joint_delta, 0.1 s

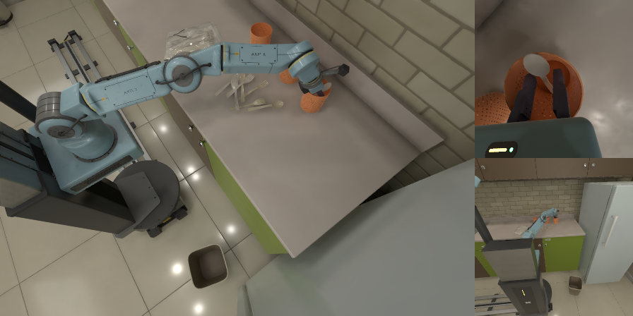R joints 20 73 -37 24 -124 -62 7, 803 -374 982, 50 -28 -82, -45 -89 3, 25. Torso joints 524. Camera 273 -630 1619, 22 32 -92, 82 -58 -1

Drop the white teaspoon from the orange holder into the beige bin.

R503511498479500492514476
